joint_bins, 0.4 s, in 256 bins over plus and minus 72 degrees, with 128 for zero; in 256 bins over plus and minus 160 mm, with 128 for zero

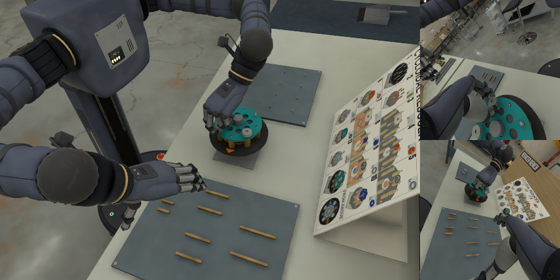R joints 112 65 -101 79 128 -79 -57, 540 -360 191, 0 0 -100, 34 94 0, 96, tips 15 -26 115, 21 119 115, 4 121 117, -12 121 113, -28 117 92. L joints 85 14 -77 78 111 -76 -51, 497 -71 113, 0 0 -100, 39 92 0, 13, tips 22 -33 124, 23 -64 126, 5 -57 124, -11 -43 56, -22 -42 50. Torso joints 645. Base. Camera 830 -571 707, -41 55 -73, 85 51 -9

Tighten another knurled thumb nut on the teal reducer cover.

129 128 128 128 128 127 129 255 128 128 128 128 128 128 128 128 128 128 128 128 128 128 128 130 120 128 113 138 111 99 0 125 129 128 128 129 127 128 127 129 128 128 128 128 128 128 124 128 128 128
